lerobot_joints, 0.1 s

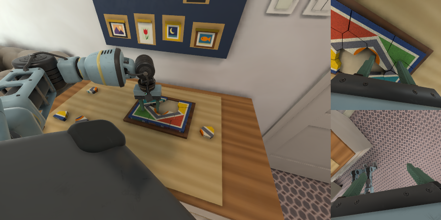R joints 39 122 12 108 126 -96 21, 376 -446 333, 0 0 -100, 0 -100 0, 110. L joints 108 73 -82 111 -96 86 -103, 462 400 51, 1 0 -100, -64 77 -1, 60. Torso joints 334. Base. Head 43 46. Camera 197 55 476, 51 48 -71, 68 -73 0
{"right_j1.pos": 38.8, "right_j2.pos": 121.7, "right_j3.pos": 11.5, "right_j4.pos": 107.5, "right_j5.pos": 125.9, "right_j6.pos": -96.5, "right_j7.pos": 21.0, "right_grip.pos": 100, "left_j1.pos": 108.5, "left_j2.pos": 73.4, "left_j3.pos": -82.3, "left_j4.pos": 110.7, "left_j5.pos": -95.7, "left_j6.pos": 85.8, "left_j7.pos": -103.0, "left_grip.pos": 55, "t1.pos": 334.5, "forward.pos": 0.0, "left.pos": 0.0, "turn_left.pos": 0.0, "pan.pos": 42.9, "tilt.pos": 45.6}

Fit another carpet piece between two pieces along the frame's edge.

{"right_j1.pos": 38.8, "right_j2.pos": 121.7, "right_j3.pos": 11.5, "right_j4.pos": 107.6, "right_j5.pos": 125.9, "right_j6.pos": -96.5, "right_j7.pos": 21.1, "right_grip.pos": 100, "left_j1.pos": 109.4, "left_j2.pos": 75.0, "left_j3.pos": -81.1, "left_j4.pos": 111.9, "left_j5.pos": -94.5, "left_j6.pos": 87.5, "left_j7.pos": -102.0, "left_grip.pos": 52, "t1.pos": 334.5, "forward.pos": -0.1, "left.pos": 0.2, "turn_left.pos": 0.0, "pan.pos": 42.9, "tilt.pos": 45.6}
